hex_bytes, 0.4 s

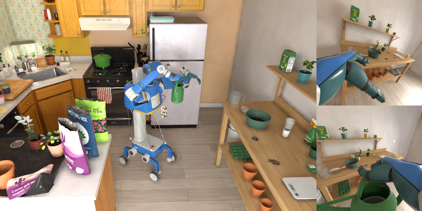R 205 763 1811, 54 75 39, 68 -12 -72, 0, tips 54 58 108, 20 42 78, 4 42 52. L 374 914 2157, -4 53 -85, -99 6 9, 96, tips 15 12 123, 21 -106 124, 4 -106 125. Base. Camera 1150, 0 48 88, 100 0 0

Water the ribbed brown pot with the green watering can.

8097FE805800800800FFF8008008008008008008008008007FA7FC7FA80080080000080080080080080080080080080046F9F2663
